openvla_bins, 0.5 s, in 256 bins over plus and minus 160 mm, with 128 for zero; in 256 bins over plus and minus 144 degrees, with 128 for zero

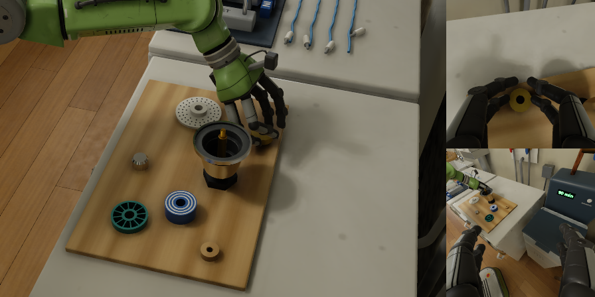R -257 159 585, 64 16 75, 44 72 -54, 126, tips 18 -74 147, 18 74 147, -18 74 147, -18 -74 147. L 82 -34 1117, 51 77 38, -45 62 -64, 13, tips 18 17 143, 18 -12 142, -18 -26 146, -18 26 146. Base. Camera 807, 5 -70 -71

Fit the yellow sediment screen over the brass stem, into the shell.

128 128 128 128 128 128 255 128 128 128 128 128 128 128 128 128 128 128 128 131 92 93 128 125 125 25 128 128 128 128 128 128 128 128 128 128 128 128 128 128 128
